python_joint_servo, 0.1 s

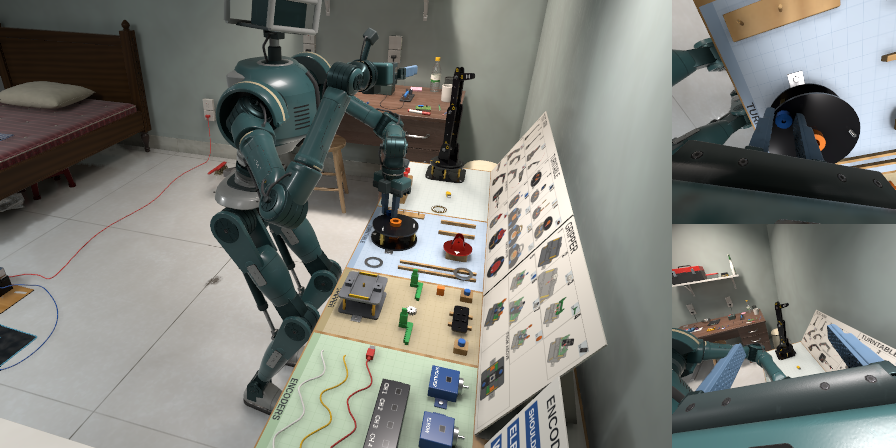R joints 55 48 -11 126 -72 58 -10, 381 -108 1293, 29 95 -7, 95 -28 9, 110. L joints 59 15 -76 100 -118 99 140, 387 4 846, 0 0 -100, 88 -48 0, 27. Torso joints 393. Base. Camera 602 -1325 1547, -24 84 -49, 96 29 2
right.servo_j([0.955, 0.841, -0.193, 2.196, -1.251, 1.015, -0.174])
right.gripper.move(0.110)
left.servo_j([1.033, 0.270, -1.332, 1.751, -2.066, 1.727, 2.448])
left.gripper.move(0.027)
torso.move(0.393)
base.move(0.000, 0.000, 0.000)

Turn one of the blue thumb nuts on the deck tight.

left.servo_j([1.003, 0.264, -1.300, 1.752, -2.093, 1.753, 2.677])
left.gripper.move(0.011)
